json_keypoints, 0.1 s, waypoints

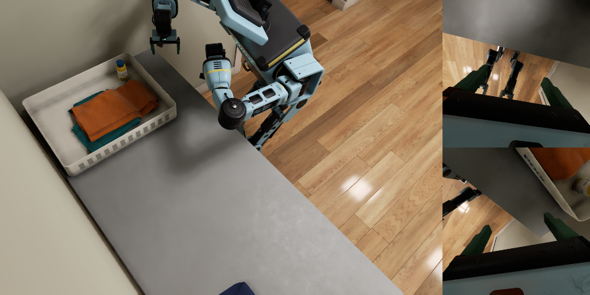R 434 -284 184, -2 -8 -100, 92 -38 1, 109. L 302 -12 158, -8 -2 -100, 21 -98 0, 110. Base. Camera 874 947 1367, -30 -44 -84, -88 48 6
{"right": {"points": [436.5, -274.6, 303.1, 374.5, -259.2, 182.9, 493.2, -308.6, 184.1]}, "left": {"points": [312.3, -9.9, 277.7, 316.1, -76.0, 158.4, 288.7, 51.1, 157.9]}, "base": [0.0, 0.0, 0.000]}

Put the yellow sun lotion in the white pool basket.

{"right": {"points": [429.2, -271.5, 302.9, 366.4, -255.3, 183.1, 484.8, -305.5, 183.4]}, "left": {"points": [313.0, -10.0, 277.6, 315.7, -75.8, 158.1, 288.4, 51.3, 158.2]}, "base": [0.9, -0.2, 0.000]}
